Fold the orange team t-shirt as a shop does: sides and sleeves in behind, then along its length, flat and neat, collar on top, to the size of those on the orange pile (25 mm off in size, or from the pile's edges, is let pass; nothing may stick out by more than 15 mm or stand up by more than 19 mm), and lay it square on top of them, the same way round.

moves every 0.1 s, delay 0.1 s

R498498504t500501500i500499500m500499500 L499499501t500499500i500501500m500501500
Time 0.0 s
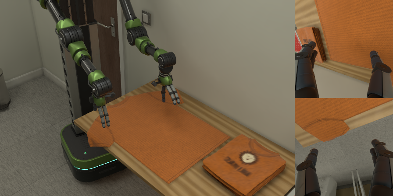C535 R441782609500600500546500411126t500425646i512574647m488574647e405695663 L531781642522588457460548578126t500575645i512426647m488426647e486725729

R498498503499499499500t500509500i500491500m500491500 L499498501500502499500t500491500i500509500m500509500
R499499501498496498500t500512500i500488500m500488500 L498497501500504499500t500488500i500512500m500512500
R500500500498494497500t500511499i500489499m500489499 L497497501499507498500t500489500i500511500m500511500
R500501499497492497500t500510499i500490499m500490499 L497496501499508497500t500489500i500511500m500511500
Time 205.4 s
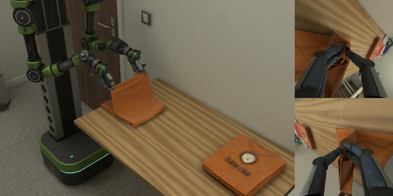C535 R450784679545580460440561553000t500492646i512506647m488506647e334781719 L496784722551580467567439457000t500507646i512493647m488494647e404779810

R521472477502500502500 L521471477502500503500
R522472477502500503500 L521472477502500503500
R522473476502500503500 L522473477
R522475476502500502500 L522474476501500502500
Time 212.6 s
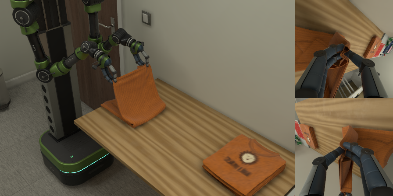C535 R454768675543582462438557554000t500492646i512506647m488506647e348780717 L499768717548582469569443455000t500507646i512494647m488494647e414781797

R496507504499500499500 L496507503499500499500
R495511506 L494511504
R494513507498500498500 L492513504499500498500
R494515508498500498500 L491515505499500498500
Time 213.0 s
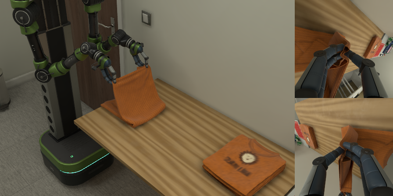C535 R453770676543582462439558554000t500492646i512506647m488506647e346781718 L498770718549581468568442456000t500507646i512494647m488494647e412781800

R493517508498500498500 L490517505499500498500
R493518508498500498500 L490518506498500497500
R493520509498500498500 L489519506
R492520510498500497500 L489521507498500497500
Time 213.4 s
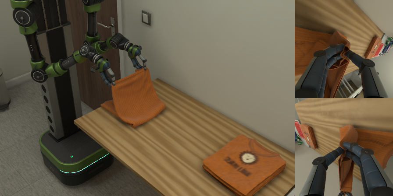C535 R451776678545580460440560553000t500492646i512506647m488506647e340781719 L496775719551580467567440457000t500507646i512494647m488494647e408780806

R492521510498500497500 L489522507498500497500
R491522510498500497500 L488523508498500497500
R491523511498500497500 L488523508498500497500
R490525511497500497500 L488524509498500497500
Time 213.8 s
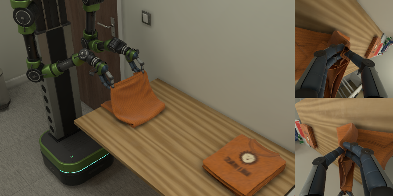C535 R449783681547577458442563551000t500492646i512506647m488506647e332781720 L492783722553577465565436458000t500507646i512494647m488494647e403778813

R489525511497500497500 L488525509498501496500
R489526512497500497500 L488526510498501496500
R489526511497500497500 L488526510498501496500
R490526512498500496500 L488526510498501497500
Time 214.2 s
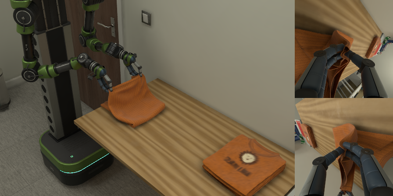C535 R446792685550574455444567549000t500492646i512506647m488506647e325781720 L489792725556574464562433460000t500507646i512494647m488494647e398775821

R490526511498500497500 L488526510498501497500
R490525511497500497500 L488526511498501497500
R489525511497500497500m500477487 L488526511497501496500
R489525511497500497500 L488525510
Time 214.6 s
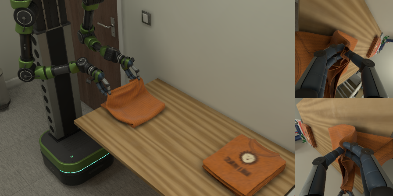C535 R443800688552571453446570547000t500492646i512506647m488506647e319780719 L485800728559571462560430461000t500507646i512494647m488494647e395772827

R489524511498500497500 L488525510498501497500
R490523511498500497500 L489523510498501497500m500523488
R490523510498500497500 L490522510498501496500
R491522510497500497500 L491521509497502496500
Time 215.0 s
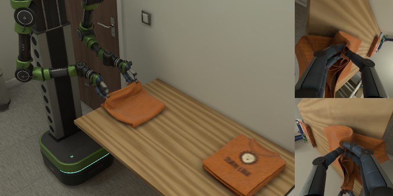C535 R440808692555568451449573545000t500492646i512506647m488506647e315779717 L482808731561568459557427462000t500507646i512494647m488494647e393769832

R491520509497500497500 L491520509
R492519508498500497500 L491519509498502497500
R492518508498499497500 L492517508498501497500
R492517507 L493516507498501497500
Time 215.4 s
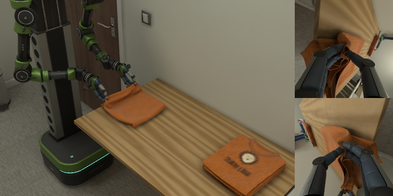C535 R437813694556565449451576543000t500492646i512506647m488506647e313778715 L480814734562565457554424463000t500507646i512494647m488494647e392767835

R493515507498500498500 L493515507498501498500
R494513507498500498500 L494514506499501498500
R495511506 L494512506499501498500
R496508504
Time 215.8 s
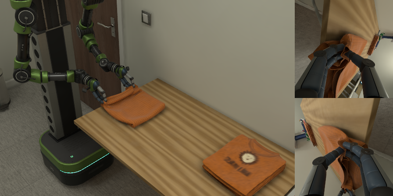C535 R435819697559562448453578541000t500492646i512506647m488506647e313778714 L477819736564562455551422464000t500507646i512494647m488494647e392767837

L498504502
hold
hold
hold
R500500500
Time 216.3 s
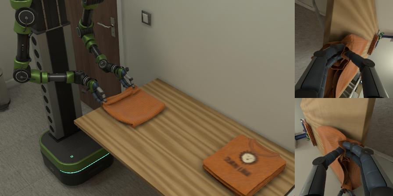C535 R434821698559562448453578541000t500492646i512506647m488506647e312778713 L477821737564562454550421464000t500507646i512494647m488494647e392766837

hold
R501500500 L500500500
R501501500
hold
L500500500
hold
L500500500
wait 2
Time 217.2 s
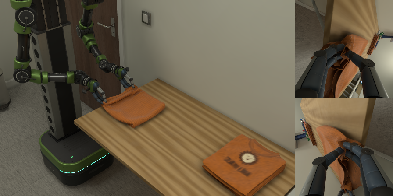C535 R435821698559562448453578541000t500492646i512506647m488506647e313778714 L477821737564562454550421464000t500507646i512494647m488494647e392766837

R502500499501500501500 L501500498501500502500
R504500498502500502500 L503500497502500503500
R506500497504500504500 L505500495503500505500
R507501496505500505500 L505501494504500506500
R508502495505500506500 L505502493505500507500
